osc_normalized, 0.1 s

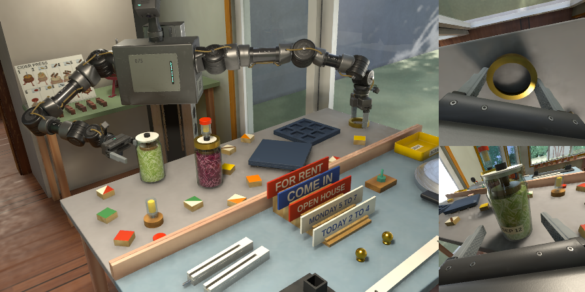R 509 -2 86, 42 89 -17, 90 -43 0, 110. L 34 897 17, 0 0 -100, 95 32 0, 89. Base. Camera 1856 521 737, -90 -14 -41, -12 99 -6

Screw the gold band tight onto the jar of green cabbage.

[0.000, 0.000, 0.000, 0.000, 0.000, 0.000, -0.99, 0.002, 0.000, 0.042, -0.002, -0.007, 0.000, -0.40, 0.000, 0.000, 0.000]
